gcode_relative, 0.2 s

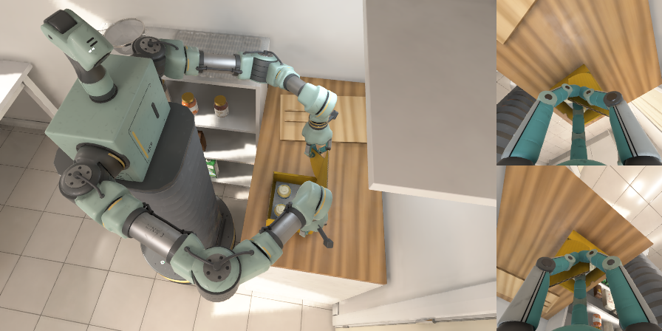R 595 -131 192, 11 8 -99, -99 -10 -12, 0, tips 0 -6 146, 7 1 145, -7 6 146. L 595 129 203, 11 -8 -99, 99 -8 12, 0, tips 0 6 146, 7 -1 146, -7 -6 146. Base. Camera 477 -448 1099, -10 48 -87, 99 17 -2

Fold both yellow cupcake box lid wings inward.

T1 G91 G1 X-6.3 Y6.6 Z1.2 A0.0 B0.0 C-7.1 S15.7
T2 G91 G1 X-5.7 Y-6.8 Z1.4 A0.0 B0.0 C7.2 S15.2
T2 M100 (index) -1.1 -1.3 -0.5
